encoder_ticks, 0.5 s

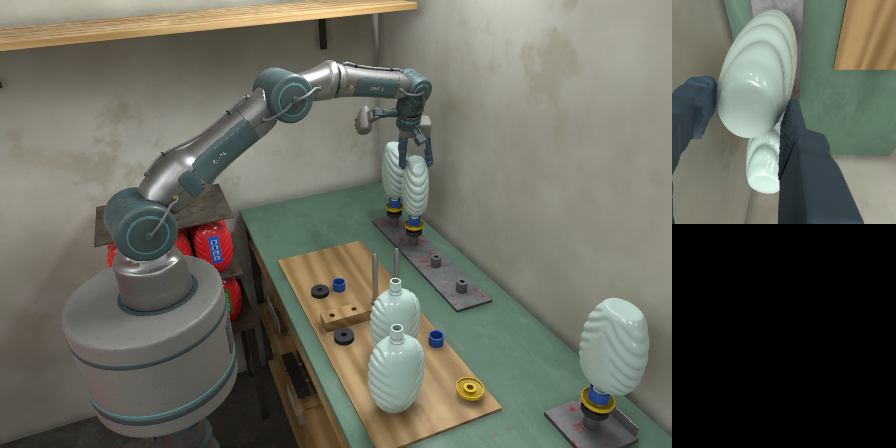R joints -12 55 48 15 70 -64, 764 218 289, 7 27 -96, -95 31 2, 61. Torso joints 249. Base. Camera 103 -1009 867, 29 82 -49, 93 -36 -5
1912,2670,2599,2221,2844,1320,61,249,0,0,2048

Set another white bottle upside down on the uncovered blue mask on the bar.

1925,2706,2527,2234,2926,1126,51,249,0,0,2048
